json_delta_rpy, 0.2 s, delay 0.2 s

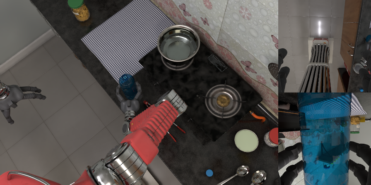R 416 -457 130, 82 -56 -13, 56 83 1, 73, tips 19 -43 146, 18 46 147, -18 45 147, -18 -42 147. L 467 -62 507, 0 0 -100, 0 -100 0, 126, tips 18 74 147, 18 -74 147, -18 -74 147, -18 74 147. Camera -130 -307 1454, 34 -12 -93, -62 -77 -13

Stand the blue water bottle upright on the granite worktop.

{"right": {"position": {"x": 0.1, "y": -0.3, "z": -5.7}, "grip": 0.46}}
